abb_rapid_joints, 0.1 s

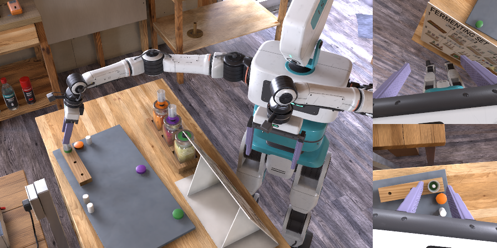R joints 85 76 -83 40 -97 71 16, 425 -799 120, 21 -26 -94, -78 -62 -1, 58. L joints 128 9 -97 71 -54 102 -117, 441 18 375, 0 0 -100, 0 -100 0, 128. Torso joints 406. Base. Camera 1362 165 1374, -66 -30 -69, -41 91 -1
T_ROB_R: MoveAbsJ [84.9,76.4,-83.3,39.9,-97.0,71.4,15.9], vmax, fine, tool0;
T_ROB_R: g_MoveTo 57.7;
T_ROB_L: MoveAbsJ [128.5,9.1,-97.0,70.7,-53.9,101.7,-116.8], vmax, fine, tool0;
T_ROB_L: g_MoveTo 128.0;
Set_torso [405.6];
Set_base [0.0,0.0,0.0];

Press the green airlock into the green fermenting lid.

T_ROB_R: MoveAbsJ [84.9,73.6,-83.2,34.8,-97.0,70.4,14.1], vmax, fine, tool0;
T_ROB_L: MoveAbsJ [128.5,9.1,-96.9,70.7,-53.8,101.8,-116.7], vmax, fine, tool0;
